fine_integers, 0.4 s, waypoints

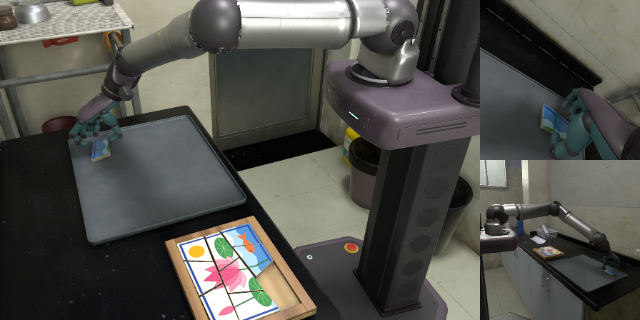R 674 -246 28, 0 0 -100, 100 2 0, 33, tips 15 14 109, 15 80 110, 6 44 74, -10 41 66, -21 39 60. Base. Camera 577 775 623, -22 -80 -56, -96 27 -1
67409,-24556,2809,21921,22466,46,3315,1541,1372,10926,1543,8018,11007,626,4356,7393,-982,4052,6615,-2109,3871,5987,0,0,0

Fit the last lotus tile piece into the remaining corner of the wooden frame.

67448,-24305,626,21944,22502,10,2881,1541,1572,10826,1594,7710,10857,628,4364,7355,-985,4057,6633,-2077,3868,5978,-26,50,0
